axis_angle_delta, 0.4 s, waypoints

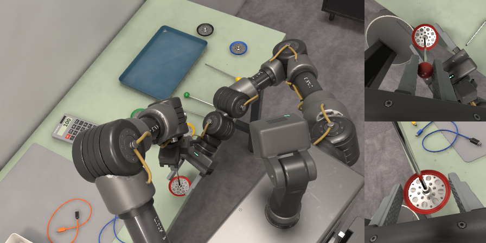R 392 -32 940, 4 84 -55, 100 -5 0, 66. L 393 -29 1075, -1 -1 -100, 55 -84 1, 20. Camera -100 374 2199, 42 -38 -83, -75 -66 -7

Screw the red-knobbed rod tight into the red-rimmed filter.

right position: 0.0 0.0 0.0; rotation: 0.14 0.98 0.14 0.1; gripper: 5.6
left position: 0.0 -0.1 0.0; rotation: -0.01 0.00 -1.00 36.9; gripper: 3.1
